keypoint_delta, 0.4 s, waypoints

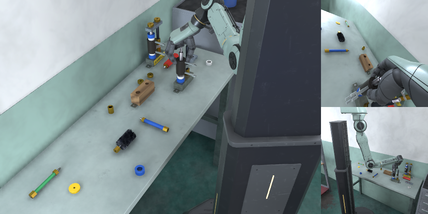R 63 803 1217, 1 100 0, -100 1 -4, 34, tips 20 30 148, 30 84 150, 9 82 149, -14 52 68. Base. Camera 952, -2 66 75, 100 3 0

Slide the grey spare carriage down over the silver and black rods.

R500514500485501500514501501t502530491i498482495m500487495r500500500 B500500500
